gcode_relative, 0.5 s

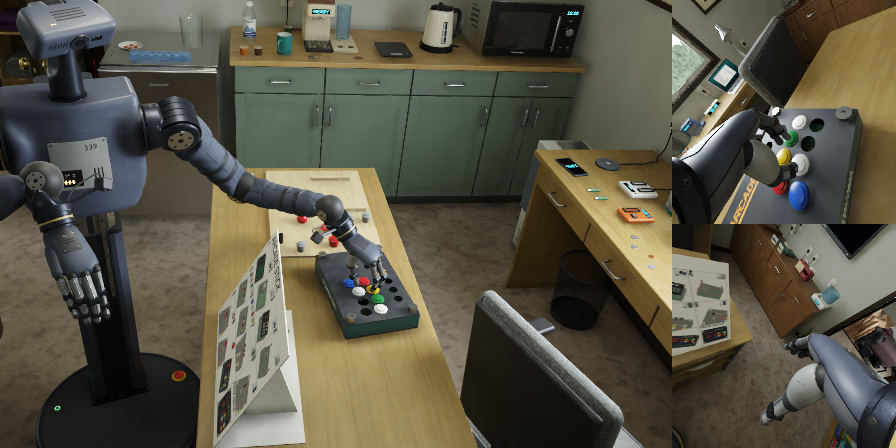R 499 -34 352, 0 0 -100, 97 26 0, 96, tips 15 -12 123, 21 106 124, 4 106 125, -13 107 122, -28 104 102. L 356 631 89, 10 8 -99, -79 -60 -13, 35, tips 15 -21 124, 24 -72 125, 6 -71 125, -10 -42 59, -22 -40 54. Base. Camera 1470 -32 1130, -74 38 -55, 41 91 7

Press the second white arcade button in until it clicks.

T2 G91 G1 X8.3 Y6.3 Z-14.6 A1.9 B-2.5 C-0.1 S35.8
T2 M100 (index) 0.1 -1.2 0.0
T2 M100 (ring) 0.1 1.3 5.1
T2 M100 (little) 0.4 1.5 4.7
